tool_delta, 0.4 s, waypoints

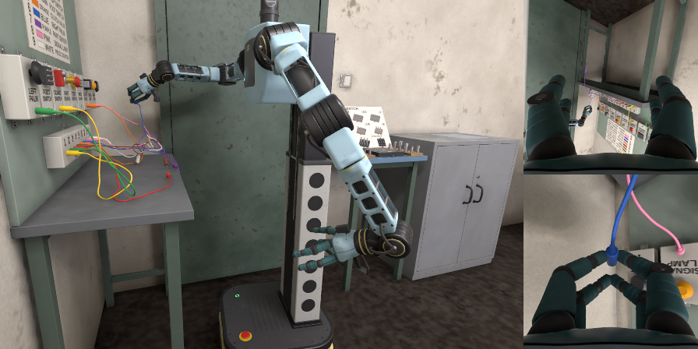R -600 -3 1437, -80 53 29, -34 -1 -94, 8, tips 19 -10 129, 19 14 130, -19 5 128, -19 -5 128. L 140 377 732, -76 39 52, -52 12 -85, 112, tips 19 66 131, 19 -66 131, -19 -66 131, -19 66 131. Base. Camera 1101, 1 24 97, 100 -2 0

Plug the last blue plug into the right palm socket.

R542490532509506507492t500523487i500465477m500471478r500529479 L500500500t500500500r500500500 B500500500
